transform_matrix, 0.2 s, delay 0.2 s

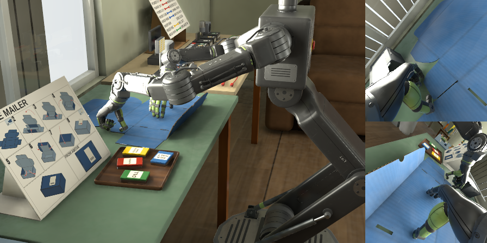R 478 -29 15, 0 4 -100, 4 100 4, 96, tips 15 -14 121, 21 106 124, 4 107 125, -13 107 122, -28 104 102. L 601 202 1, -16 4 -99, -96 23 17, 31, tips 16 -15 107, 16 -78 107, 6 -43 74, -10 -40 66, -22 -39 60. Base. Camera -142 1770 727, 27 -89 -37, -96 -29 -1
right matrix: -0.999 0.039 -0.002 0.478 0.039 0.999 0.037 -0.029 0.003 0.037 -0.999 0.015; gripper: 0.096; thumb: 0.015 -0.014 0.121; index: 0.021 0.106 0.124; middle: 0.004 0.107 0.125; ring: -0.013 0.107 0.122; little: -0.028 0.104 0.102
left matrix: -0.230 -0.959 -0.164 0.601 -0.973 0.226 0.045 0.202 -0.006 0.170 -0.985 0.001; gripper: 0.031; thumb: 0.016 -0.015 0.107; index: 0.016 -0.078 0.107; middle: 0.006 -0.043 0.074; ring: -0.010 -0.040 0.066; little: -0.022 -0.039 0.060
base: 0.000 0.000 0.000

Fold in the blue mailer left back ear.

right matrix: -0.999 0.038 -0.015 0.476 0.037 0.999 0.026 -0.031 0.016 0.025 -1.000 0.000; gripper: 0.091; thumb: 0.012 -0.008 0.123; middle: 0.004 0.098 0.128
left matrix: -0.232 -0.958 -0.169 0.599 -0.973 0.227 0.046 0.201 -0.006 0.175 -0.984 -0.002; index: 0.016 -0.079 0.108; middle: 0.006 -0.044 0.075; ring: -0.010 -0.041 0.066
